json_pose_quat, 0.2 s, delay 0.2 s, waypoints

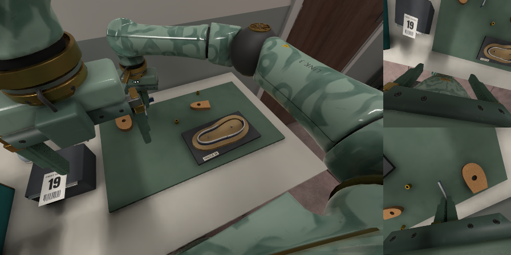R 585 -66 70, 1 0 -100, 34 94 1, 3. L 323 29 242, 0 0 -100, 0 -100 0, 110. Camera 155 -31 454, 55 -27 -79, -44 -90 0
{"right": {"position": [0.585, -0.066, 0.070], "rotation": [0.005, 0.174, 0.985, 0.003], "gripper": 0.003}, "left": {"position": [0.323, 0.029, 0.242], "rotation": [0.001, 1.000, 0.000, -0.001], "gripper": 0.110}}

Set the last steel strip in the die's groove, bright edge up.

{"right": {"position": [0.532, -0.151, 0.090], "rotation": [0.002, 0.365, 0.931, 0.002], "gripper": 0.000}, "left": {"position": [0.323, 0.028, 0.242], "rotation": [0.000, 1.000, 0.000, 0.000]}}
